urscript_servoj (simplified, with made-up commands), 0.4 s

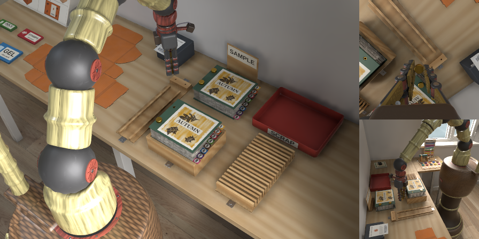R joints -20 36 27 73 0 44 -118, 664 237 950, 0 0 -100, 66 75 1, 19. Torso joints 319. Base. Camera -253 -620 2075, 49 45 -75, 61 -79 -8
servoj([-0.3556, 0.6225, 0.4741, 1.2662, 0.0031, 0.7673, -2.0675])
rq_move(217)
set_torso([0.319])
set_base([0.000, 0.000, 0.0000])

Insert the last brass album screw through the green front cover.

servoj([-0.3297, 0.4876, 0.5437, 1.4247, 0.0032, 0.6713, -2.3901])
rq_move(232)
set_base([0.000, 0.000, -0.0001])
